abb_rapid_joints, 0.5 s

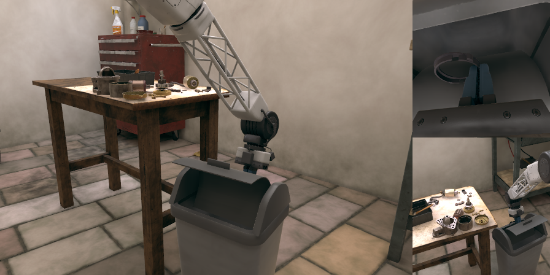R joints 7 66 16 55 -6 62 -12, 1058 -151 455, -34 -5 -94, 15 -99 0, 2. Camera 305 -675 862, 70 66 -28, 69 -73 1
MoveAbsJ [7.3,66.2,16.1,54.9,-6.0,62.2,-12.0], vmax, fine, tool0;
g_MoveTo 2.2;

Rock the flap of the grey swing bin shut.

g_MoveTo 21.2;
